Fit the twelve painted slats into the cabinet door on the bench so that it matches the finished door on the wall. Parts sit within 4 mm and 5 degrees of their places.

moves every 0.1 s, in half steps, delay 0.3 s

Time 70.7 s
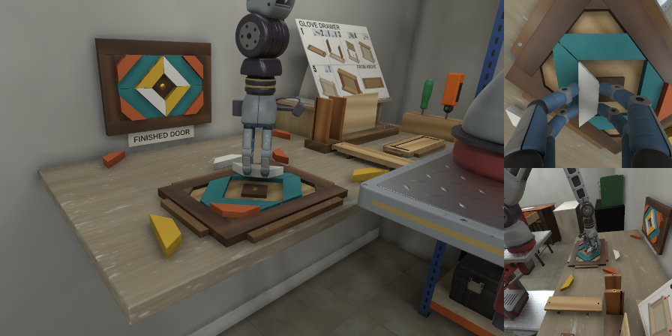C520 R504559419501600499493499400025t519481647i518522647m482520647r482479646e528406400

R498508499500494500500
R498514499499490497500
R498516499
R500512500
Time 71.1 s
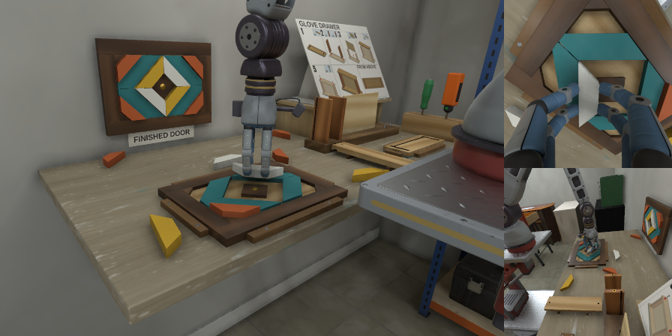C520 R504559419501600499493499400025t519481647i518522647m482520647r482479646e528407400

hold
R502504501
R502504501
R502508501
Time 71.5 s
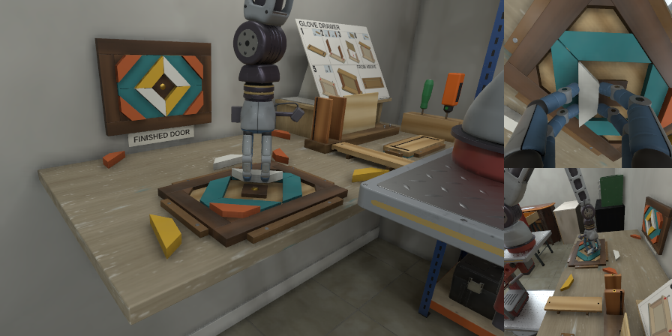C520 R504562419502600499497499400025t519481647i518522647m482520647r482479646e526409402

R499506502
hold
hold
hold
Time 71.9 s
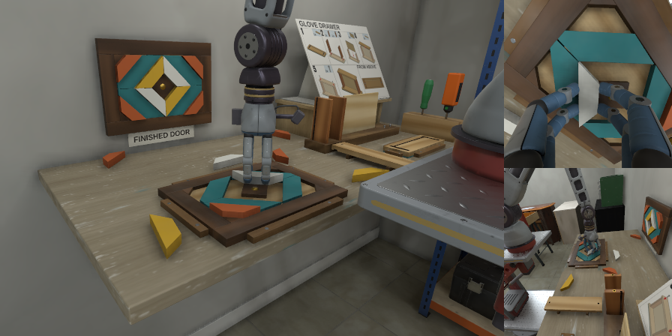C520 R504563419502600499497499400025t519481647i518522647m482520647r482479646e525410402

hold
Rt500506498i500492498m500492498r500507498
Rt500499500i500499500m500499500r500501500
Ri500501500m500501500r500499500
Rt500499500
R500502500t500499500i500501500m500500499r500499500
Rm500501500r500499500
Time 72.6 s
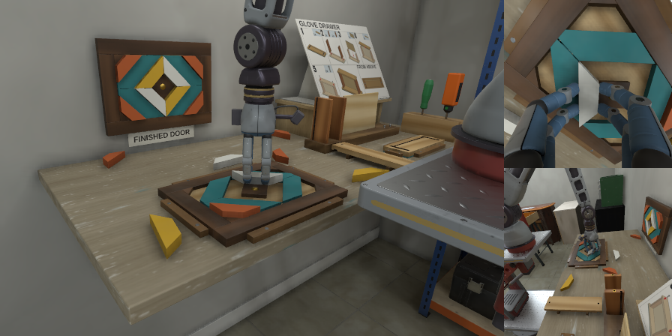C520 R504563419502600499497499400026t519481647i518523647m482521647r482479646e525410402

Rt500495500i500504500m500504500r500495500
Rm500504500r500494500
Rt500495500m500503500r500494500
Rt500496500i500500499m500500499
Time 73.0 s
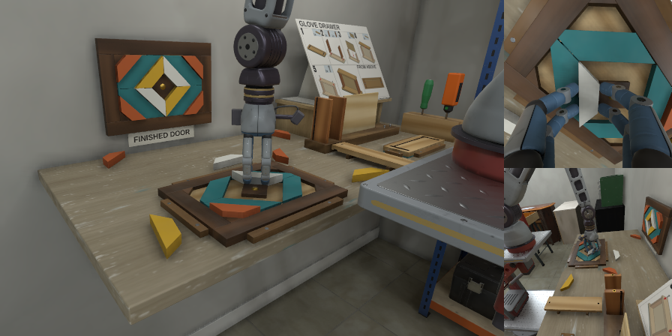C520 R504563419502600499497499400029t519480647i518525647m482523647r482478646e525410402

Ri500498500m500499500
hold
Ri500499500
Rt500502499i500497499m500498499r500501500
Rt500506499i500492498m500492498r500507499
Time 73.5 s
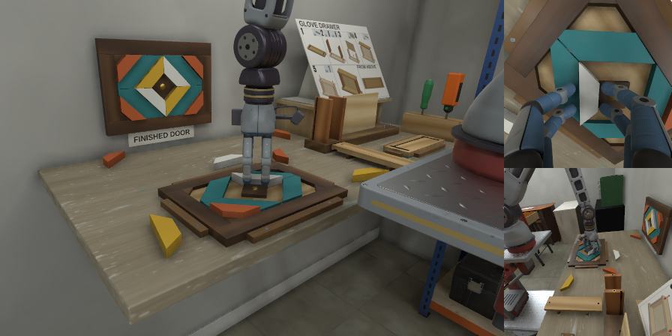C520 R504563419502600499497499400037t519474647i518527647m482526647r482473646e525410402

R500500500t500507498i500490497m500490497r500509498
R500494500t500498500i500500499m500501500r500501500
R500486500t500481502i500518502m500519502r500482502
R500478500t500471501i500529501m500531501r500472501
R500474504t500475501i500527501m500528501r500474501
R502474520500504500500t500486499
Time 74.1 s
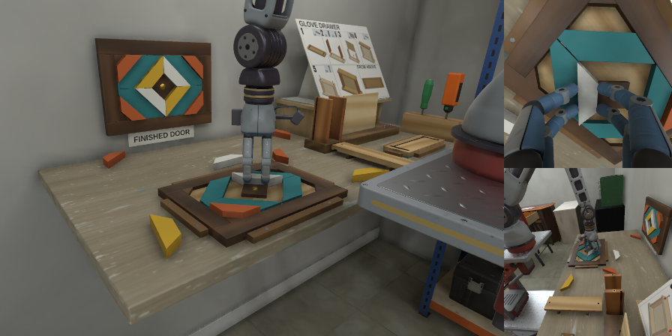C520 R504563419502600499497499400028t519478645i518522645m482520645r482477645e525410402

R507476543500508500500
R513486577500514500500
R516494604500518500500
R519500627500522500500i500501500
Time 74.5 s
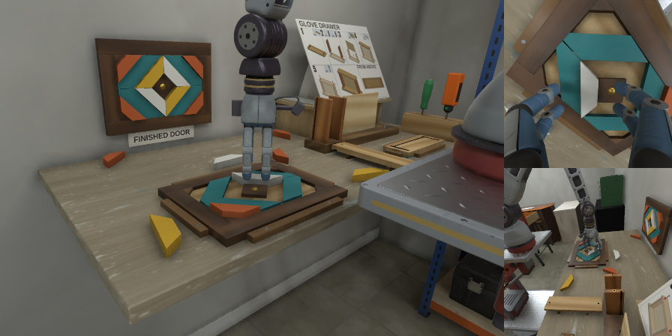C520 R504557422502600499496499400086t519449647i518550647m482551647r482449647e530406402

R522500635502524501500
R522500638502524501500
R521500637502524501500
R521500639503524499500
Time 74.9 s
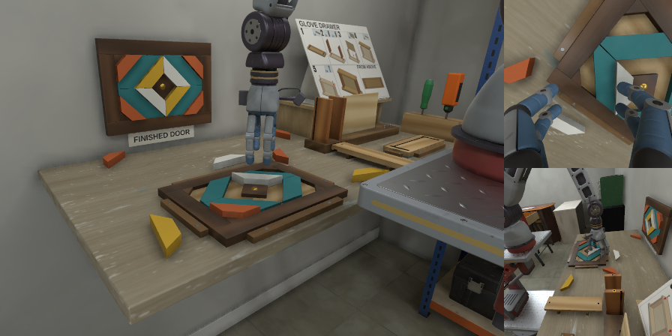C520 R507556440501600498485499401087t519448646i518552647m482552647r482448647e534408410

R521498639503524499500
R522500638502524501500
R521500637502524501500
R521500637502524501500
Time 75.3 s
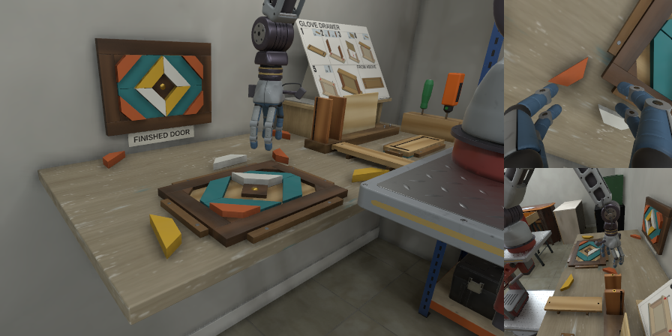C520 R511556467501600499468499405088t519448646i518552647m482552647r482448647e541415423

R521500637503524499500
R522506630502522501500
R519510619502520501500
R513516593502516501500
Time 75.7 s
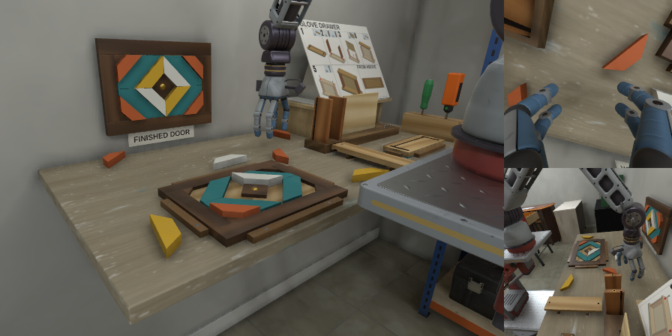C520 R516556495500600499453499412088t519448646i518552647m482552647r482448647e545426435

R509518565503512499500
R504518533
R502514513
R499510502
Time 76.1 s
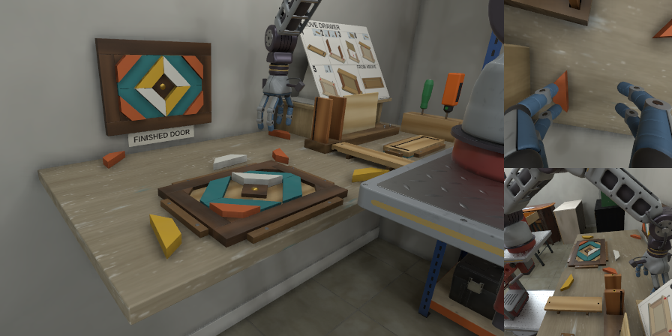C520 R520558519500600499441499419088t519448646i518552647m482552647r482448647e549442446

hold
hold
R500502500
R500502500
